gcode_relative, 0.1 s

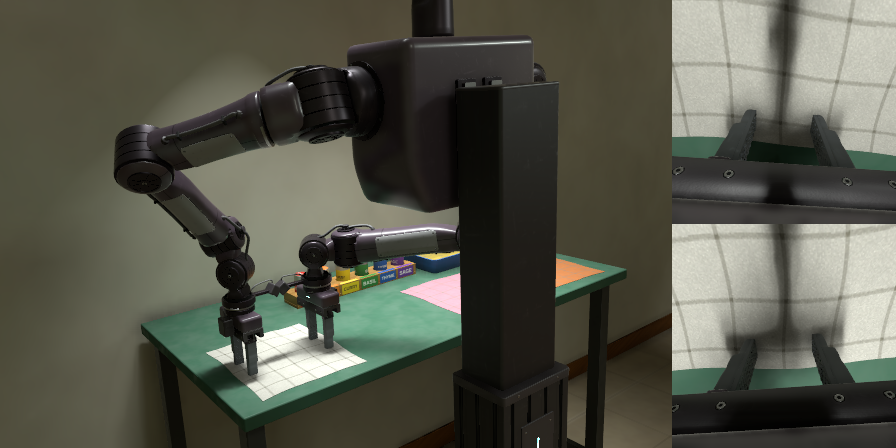R 380 72 835, 0 0 -100, 100 2 0, 55. L 377 264 835, 0 0 -100, -100 -1 0, 55. Base. Camera -750 747 1412, 82 -53 -23, -56 -83 -6

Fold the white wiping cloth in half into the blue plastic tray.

T2 G91 G1 X0.0 Y0.0 Z-1.4
